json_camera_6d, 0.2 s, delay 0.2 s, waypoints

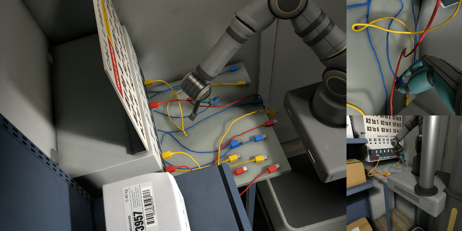R 125 -45 1169, 67 36 65, -51 -41 76, 4, tips 13 27 105, 13 49 106, 5 37 54. Base. Camera 1883, -17 -52 -84
{"arm": {"position": [0.125, -0.045, 1.169], "rotation": [-0.541, 0.836, 0.093, -0.508, -0.413, 0.756], "gripper": 0.004, "thumb": [0.013, 0.027, 0.105], "index": [0.013, 0.049, 0.106], "middle": [0.005, 0.037, 0.054]}, "base": [0.000, 0.000, 0.000]}

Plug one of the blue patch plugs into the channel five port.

{"arm": {"position": [0.140, -0.059, 1.139], "rotation": [-0.123, 0.955, -0.269, -0.663, 0.123, 0.739], "gripper": 0.000, "thumb": [0.013, 0.043, 0.099], "index": [0.016, 0.032, 0.100], "middle": [0.005, 0.037, 0.053]}, "base": [0.000, 0.000, 0.000]}
